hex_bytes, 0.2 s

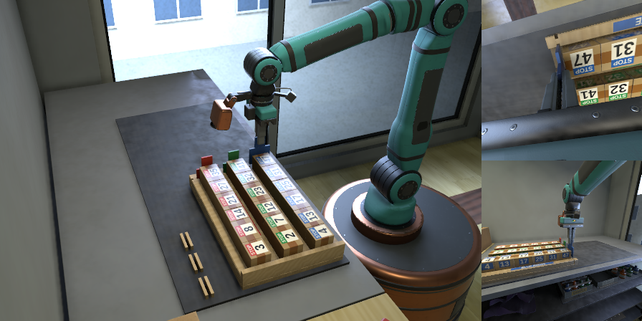R 59 717 1168, 0 100 0, 36 0 -93, 4. Camera 852, 0 56 83, 100 0 0

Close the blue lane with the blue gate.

8168177D684879F7E3FF8
